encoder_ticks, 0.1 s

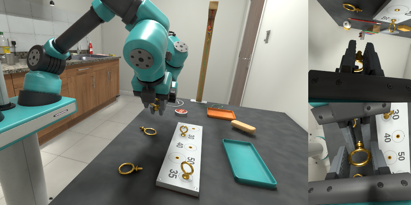R joints -16 43 89 20 46 -89, 651 -26 165, 0 57 -82, 100 2 1, 39. L joints -10 48 86 47 49 -113, 652 2 133, 0 -82 -58, 100 0 0, 16. Camera 773 -498 331, -24 91 -33, 96 28 6
1868,2540,3057,2275,2567,1035,39,1935,2597,3030,2586,2611,761,16

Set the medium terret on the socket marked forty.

1868,2540,3058,2275,2566,1036,1,1936,2599,3028,2588,2615,764,34
